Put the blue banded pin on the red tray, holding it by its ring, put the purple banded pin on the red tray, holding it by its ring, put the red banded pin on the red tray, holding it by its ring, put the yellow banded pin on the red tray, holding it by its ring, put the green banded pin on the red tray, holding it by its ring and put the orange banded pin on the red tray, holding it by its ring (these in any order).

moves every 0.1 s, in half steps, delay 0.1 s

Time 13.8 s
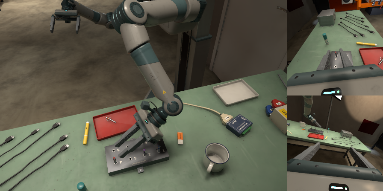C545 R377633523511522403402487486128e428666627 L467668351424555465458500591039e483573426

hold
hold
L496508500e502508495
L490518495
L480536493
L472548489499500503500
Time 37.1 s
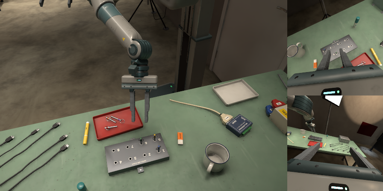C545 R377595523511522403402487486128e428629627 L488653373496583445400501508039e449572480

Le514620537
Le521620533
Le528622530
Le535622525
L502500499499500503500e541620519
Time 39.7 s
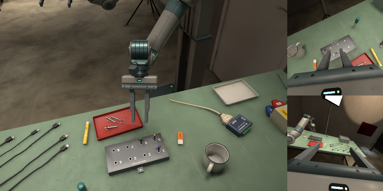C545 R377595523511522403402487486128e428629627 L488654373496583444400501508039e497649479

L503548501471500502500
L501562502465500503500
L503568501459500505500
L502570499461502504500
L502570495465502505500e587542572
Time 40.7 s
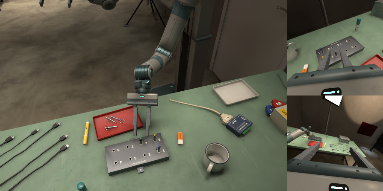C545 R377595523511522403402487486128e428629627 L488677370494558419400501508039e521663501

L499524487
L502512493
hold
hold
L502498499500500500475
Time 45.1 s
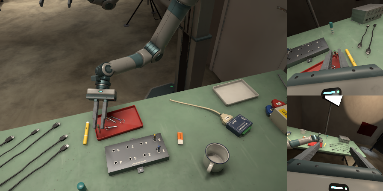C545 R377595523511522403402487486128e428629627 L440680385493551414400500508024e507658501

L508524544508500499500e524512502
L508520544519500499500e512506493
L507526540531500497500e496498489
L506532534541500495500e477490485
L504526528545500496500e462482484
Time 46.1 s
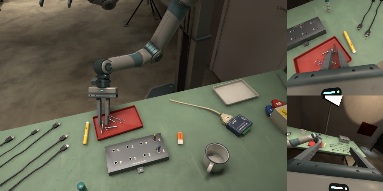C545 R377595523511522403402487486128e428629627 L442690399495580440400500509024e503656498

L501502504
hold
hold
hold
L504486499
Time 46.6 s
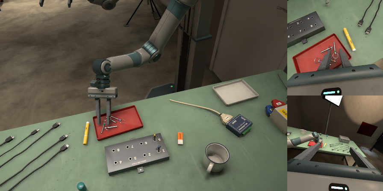C545 R377595523511522403402487486128e428629627 L442690400495583444400500508035e502655498

L507472497500498500500
L523450487497492499500
L545436477493486498504
L574428457486476497500
L598428443481468494500e509504477
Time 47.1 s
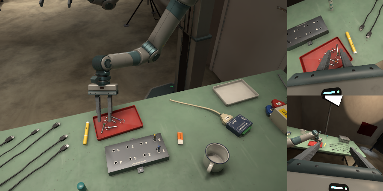C545 R377595523511522403402487486128e428629627 L447681397499581442400501502039e501654497

L616434433478462493500e516506470
L624444427476460494500e521508464
L632458424476460494500e527510464
L635470421476460494500e532512460
L637478422476460494500e535512457
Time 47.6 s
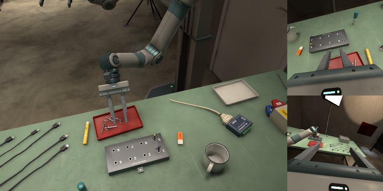C545 R377595523511522403402487486128e428629627 L471671383519571432403503475039e506656491

L637482420479462495500
L634486424479464495500
L627486428481466494500
L603488444483472496500
L574490459488478496500
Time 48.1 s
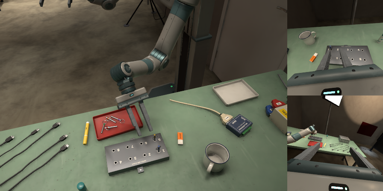C545 R377595523511522403402487486128e428629627 L497668368539560430412501452039e513658483

L543494477
L522496490
hold
L504498500498500501500
hold
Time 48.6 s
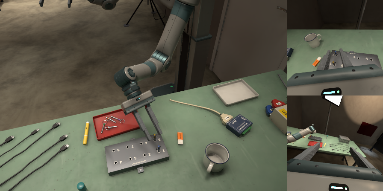C545 R377595523511522403402487486128e428629627 L503668365543558431415500447039e514658480

hold
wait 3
L499500503
hold
hold
hold
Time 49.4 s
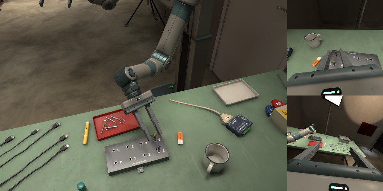C545 R377595523511522403402487486128e428629627 L502668365543557430415500447039e514658481

L505508496e507502491
L509520490500502500500
L514538480
L518550474500504500500
L519554471500504500500
L518552474
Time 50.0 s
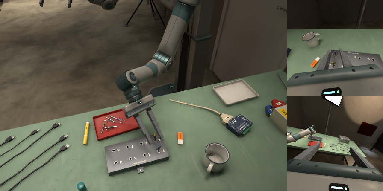C545 R377595523511522403402487486128e428629627 L504674362542557430414500448039e518660479

L514540480
L510528488
L506516493
hold
hold
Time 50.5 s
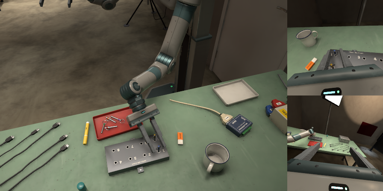C545 R377595523511522403402487486128e428629627 L506681358542557429414500449039e520660478

L503498501500500500475
hold
hold
hold
hold
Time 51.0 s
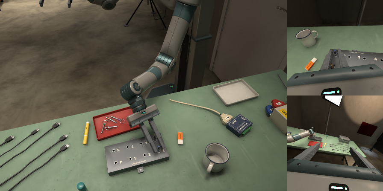C545 R377595523511522403402487486128e428629627 L506681358541557429414500449024e520660478

hold
L500484500
L500468500
L500442500e491492486
L501420502
L501422502
L498436505500502500500
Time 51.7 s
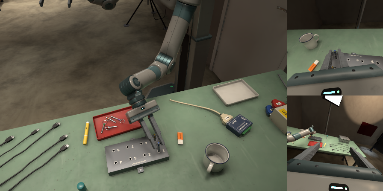C545 R377595523511522403402487486128e428629627 L506671358541557429414500450024e519659476

L487442518500504500500
L472446534497510499500
L450456560497518499500e492508541
L430472580495524498500e501516564
L417488596495530498500e508518583
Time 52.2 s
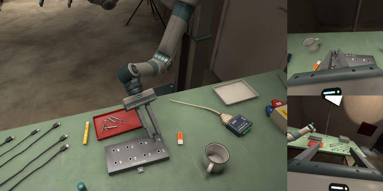C545 R377595523511522403402487486128e428629627 L499662366535556425410500457024e516660481

L409500605495532498500e511518592
L407512606496534500500e518516592
L409524605496532500500e523514590
L415538597496530500500e527514584
L422546587496528500500e530510572
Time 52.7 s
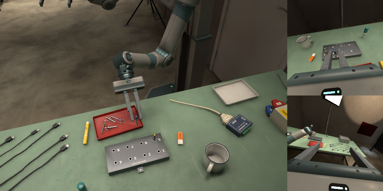C545 R377595523511522403402487486128e428629627 L480664387519553417402500478024e520663500

L438544568496522500500e529508553
L457536551497516499500e529508525
L476522528e522506507
hold
L499504503
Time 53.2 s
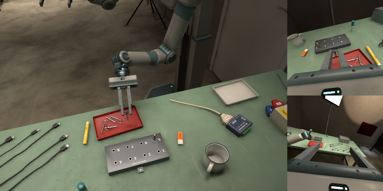C545 R377595523511522403402487486128e428629627 L471671397510551415401500488024e526665506

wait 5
L504498499
hold
hold
L504510499
L503522501
L502540506
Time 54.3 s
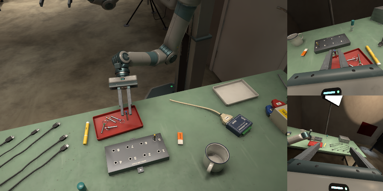C545 R377595523511522403402487486128e428629627 L471672397510552415401500488024e526665506

L500552511
L500554522
L499548530501502502500
L497534542503502503500e521504511
L498524546507502502500e523506498
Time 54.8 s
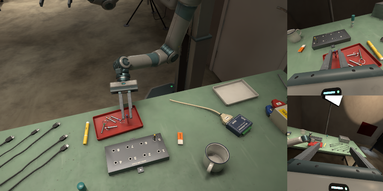C545 R377595523511522403402487486128e428629627 L471682400510552415401500489024e530665510

L497518544518500502500e508502493
L498526539531500503500e488498496
L498530535540500504500e477496485
L499528530544500505500e467494480
L499522530544500505500e462492480
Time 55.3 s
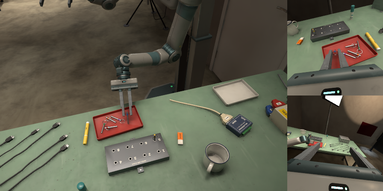C545 R377595523511522403402487486128e428629627 L470687408508564424401500489024e529666509

L499520530544500505500e458490484
L498516524536500504500
L498512518527500503511
hold
hold
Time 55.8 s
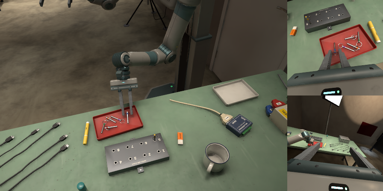C545 R377595523511522403402487486128e428629627 L469690413506582443401500489035e523664507

hold
hold
hold
L502488499
L504476499500498500500
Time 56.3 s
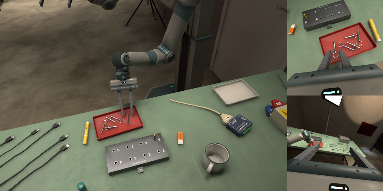C545 R377595523511522403402487486128e428629627 L469690414506583444401500489035e523664506

L512454487497494499500
L524436474493488498504
L540424453488478496500e475492462
L554420434481472494500e477492451
L568428419477466491500e482492441
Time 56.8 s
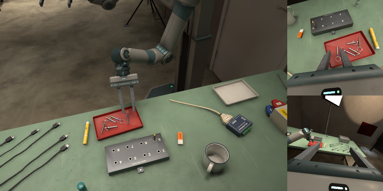C545 R377595523511522403402487486128e428629627 L474679408513579441402501480039e519663502

L577440409475462490500e487494438
L583456402474460488500e494494434
L585468397472460489500e500494434
L584476400475462490500e504492432
L580480406476466492500
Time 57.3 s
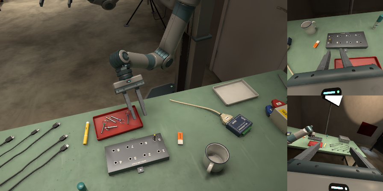C545 R377595523511522403402487486128e428629627 L490670388535567434411502454039e518662489

L565486424480472493500
L548490445485480495500
L527492469
L514494486
hold
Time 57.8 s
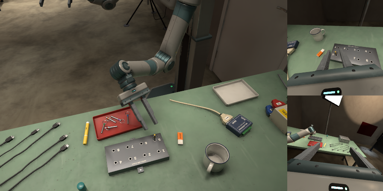C545 R377595523511522403402487486128e428629627 L499668377547559434418500442039e519660482

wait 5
L501500502
hold
hold
L503508497
L507520491
L514538482
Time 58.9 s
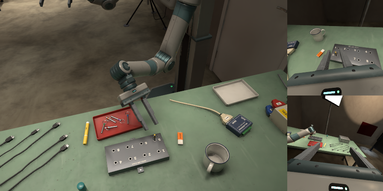C545 R377595523511522403402487486128e428629627 L499669377547559434418500442039e519661482

L519550476e521506488
L520556473499500498500
L519552476
L516540481
L512528487
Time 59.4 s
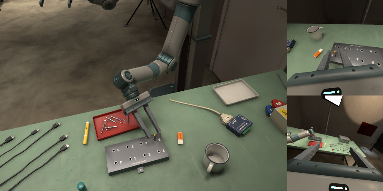C545 R377595523511522403402487486128e428629627 L502679372547558434419500442039e523662480

hold
hold
L502500499
L503498501501500502475
hold
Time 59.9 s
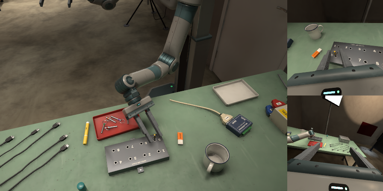C545 R377595523511522403402487486128e428629627 L503681371547558434418500442039e524662480

hold
hold
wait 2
L501486502
L501468502
L500444500
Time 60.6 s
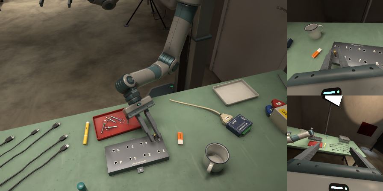C545 R377595523511522403402487486128e428629627 L503680371547559434418500442024e524662480

L501428502e485490482
L500432504498502501500
L495450510500504500500
L485468527502512499500
L471478547504520500500
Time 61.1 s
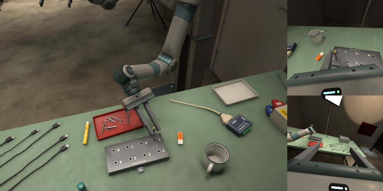C545 R377595523511522403402487486128e428629627 L502669373545559433417500444024e522661479

L456490570507530502500e514516553
L445500587510538503500e522518564
L438508596512542504500e528518568
L436512601512544504500e529516570
L434514602512544504500e528514568
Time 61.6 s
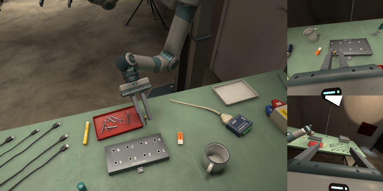C545 R377595523511522403402487486128e428629627 L491668389526564428406501467024e527664491

L436516601512544504500e529512564
L436514597512544504500e528510558
L442514590512540504500e525506550
L453510573510532503500
L467508553507524502500
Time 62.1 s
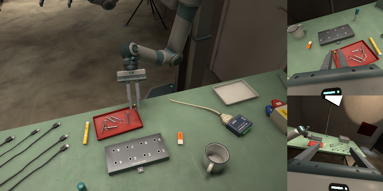C545 R377595523511522403402487486128e428629627 L479671408504570429400501495024e533666503

L482504531
hold
hold
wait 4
L503498497
hold
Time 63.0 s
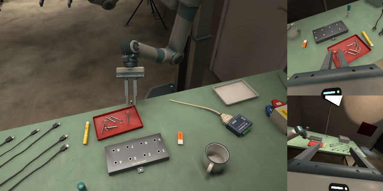C545 R377595523511522403402487486128e428629627 L476672412500571430400500501024e534667505

hold
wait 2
L502500499501496502500
L499502498501490502500
L498506494500478500500
L495510493500468500500
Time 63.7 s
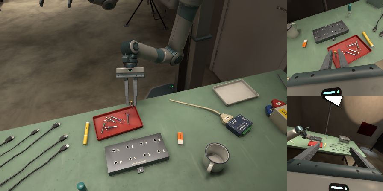C545 R377595523511522403402487486128e428629627 L476672411501571430400500498024e531666506

L493516492500460500500
L493520492500458500500
L496530491500462500500e444484493
L499540487500470500500
L505544479
